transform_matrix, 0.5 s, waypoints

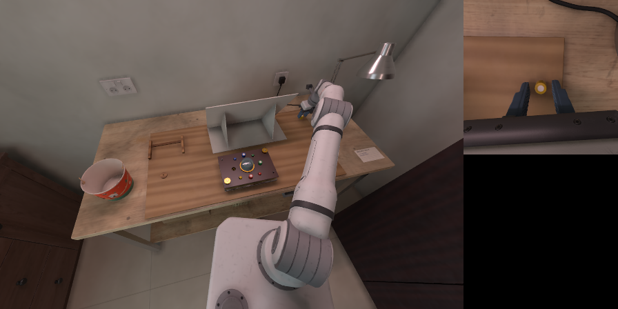R 822 -206 856, 24 10 -97, 40 -92 0, 33. Base. Head 5 54. Camera -3 156 1543, 59 5 -81, 8 -100 0
matrix: 0.884 0.403 0.238 0.822 0.389 -0.915 0.103 -0.206 0.260 0.002 -0.966 0.856; gripper: 0.033
base: 0.000 0.000 0.000
head: 0.083 0.943

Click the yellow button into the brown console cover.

matrix: 0.884 0.402 0.238 0.822 0.389 -0.915 0.103 -0.206 0.259 0.001 -0.966 0.856; gripper: 0.000
head: 0.082 0.943
